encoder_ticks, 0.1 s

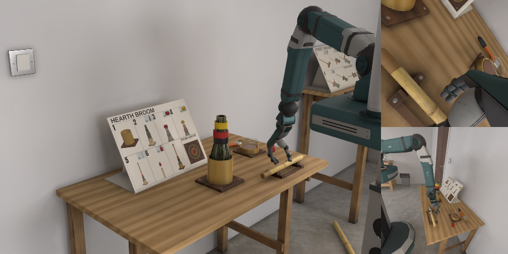R joints 15 66 103 -4 -29, 499 -125 48, -37 -20 -91, 90 16 -40, 55, tips 15 11 125, 21 80 125, 5 81 125. Torso joints 739. Base. Camera -625 1170 719, 77 -56 -30, -59 -81 0
2224,2801,3214,2008,1713,55,15,11,125,21,80,125,5,81,125,739,0,0,2048

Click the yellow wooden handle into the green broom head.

2230,2827,3210,1981,1712,47,15,15,125,21,75,125,5,76,125,739,0,0,2048
